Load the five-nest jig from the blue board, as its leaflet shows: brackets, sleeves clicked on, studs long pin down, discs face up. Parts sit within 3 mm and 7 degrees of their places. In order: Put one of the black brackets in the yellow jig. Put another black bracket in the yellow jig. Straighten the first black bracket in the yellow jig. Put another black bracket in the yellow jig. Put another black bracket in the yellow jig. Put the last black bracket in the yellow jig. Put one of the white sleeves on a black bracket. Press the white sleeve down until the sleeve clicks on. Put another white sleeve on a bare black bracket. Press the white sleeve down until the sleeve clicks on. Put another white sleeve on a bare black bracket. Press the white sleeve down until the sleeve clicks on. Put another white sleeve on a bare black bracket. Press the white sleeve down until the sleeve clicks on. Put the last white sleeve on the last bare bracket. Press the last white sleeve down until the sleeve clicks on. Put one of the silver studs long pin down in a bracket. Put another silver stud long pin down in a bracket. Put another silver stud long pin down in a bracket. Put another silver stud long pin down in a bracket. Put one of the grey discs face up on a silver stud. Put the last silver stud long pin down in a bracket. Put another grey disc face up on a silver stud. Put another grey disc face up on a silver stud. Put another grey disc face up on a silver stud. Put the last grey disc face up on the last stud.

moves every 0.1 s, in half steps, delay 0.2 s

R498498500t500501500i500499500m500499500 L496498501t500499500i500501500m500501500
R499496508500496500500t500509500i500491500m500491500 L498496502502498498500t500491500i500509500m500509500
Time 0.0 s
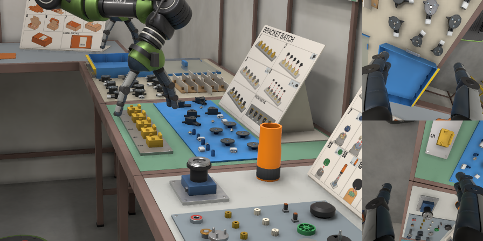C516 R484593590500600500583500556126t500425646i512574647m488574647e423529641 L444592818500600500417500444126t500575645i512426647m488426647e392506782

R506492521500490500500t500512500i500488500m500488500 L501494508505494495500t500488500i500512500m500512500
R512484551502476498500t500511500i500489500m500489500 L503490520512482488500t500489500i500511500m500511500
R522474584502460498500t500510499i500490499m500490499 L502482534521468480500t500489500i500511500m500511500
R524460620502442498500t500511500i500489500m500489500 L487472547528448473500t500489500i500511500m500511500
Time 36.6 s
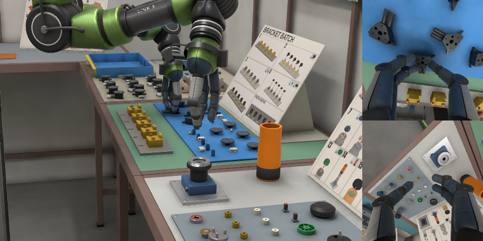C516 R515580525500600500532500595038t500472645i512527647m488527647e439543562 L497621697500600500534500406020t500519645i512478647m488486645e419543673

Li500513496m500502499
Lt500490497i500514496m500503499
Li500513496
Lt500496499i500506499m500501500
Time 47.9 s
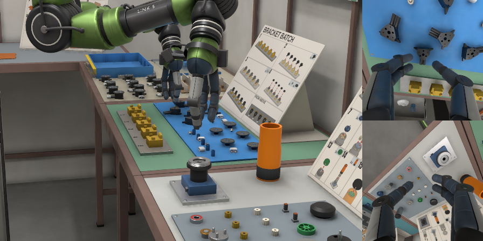C516 R515580525500600500532500595038t500472645i512527647m488527647e439543562 L497615697500600500533500406039t500528646i512473647m488473647e418543672

hold
L498502499
hold
hold
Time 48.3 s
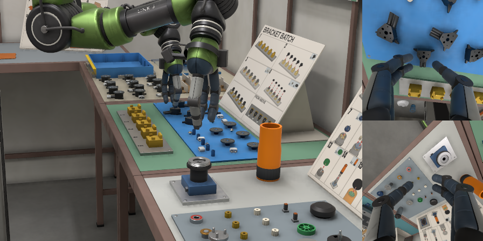C516 R515580525500600500532500595038t500472645i512527647m488527647e439543562 L497617697500600500533500406039t500528646i512473647m488473647e418543672

hold
L501502503500498500500
L504508505498494499500
L506516505
L506522505
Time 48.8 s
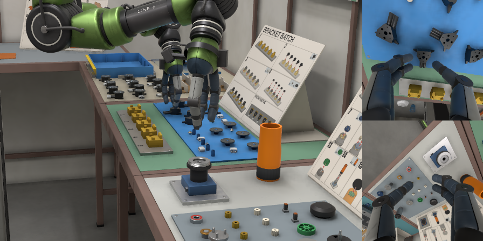C516 R515580525500600500532500595038t500472645i512527647m488527647e439543562 L498618697500600500535500406039t500528646i512473647m488473647e418543672

L503522504500498500500
L501518503
hold
L498506499
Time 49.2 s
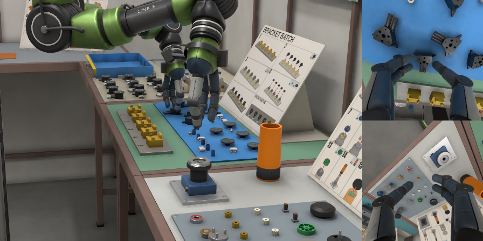C516 R515580525500600500532500595038t500472645i512527647m488527647e439543562 L499621698500600500536500407039t500528646i512473647m488473647e420542673

hold
hold
hold
Lt500496500i500505500m500504500
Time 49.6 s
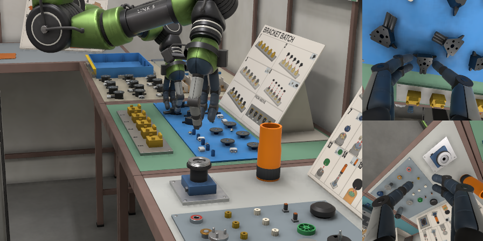C516 R515580525500600500532500595038t500472645i512527647m488527647e439543562 L499622698500600500536500407039t500528646i512473647m488473647e420542673

Lt500489500i500511500m500511500
Lt500496499i500503499m500503499
Lt500492497i500506498m500506498
Lt500489496i500511496m500507497
Lt500488496i500511497m500509498
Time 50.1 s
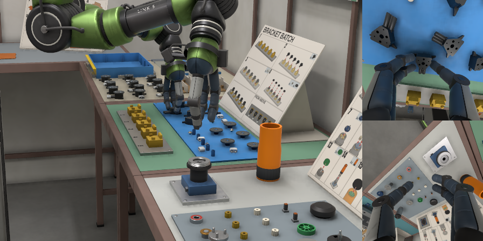C516 R515580525500600500532500595038t500472645i512527647m488527647e439543562 L499622698500600500536500407026t500522645i512478646m488479646e420542673

L498496499
L498486499t500492498i500511497m500504499
L496474500i500513496m500503499
L486452497
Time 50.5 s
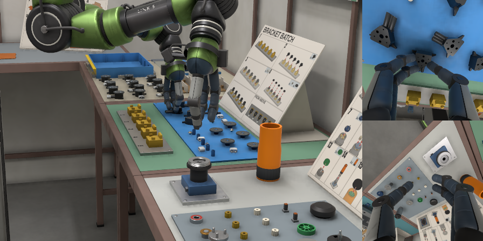C516 R515580525500600500532500595038t500472645i512527647m488527647e439543562 L499621698500600500536500407017t500517643i512478646m488487644e420542673

L471434492500502500500t500492497
L443432484500506500500
L416446475500508500500
L390466468500510500500
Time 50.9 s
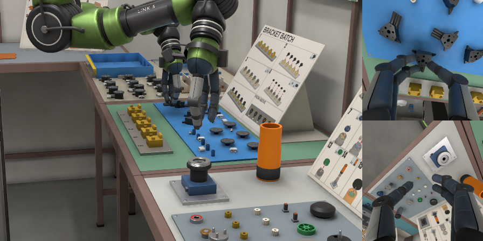C516 R515580525500600500532500595038t500472645i512527647m488527647e439543562 L495613697500600500535500406017t500517644i512479646m488487644e415543671

L374484464500512500500
L382494466500512500500
L400502471499510502500
L432508479
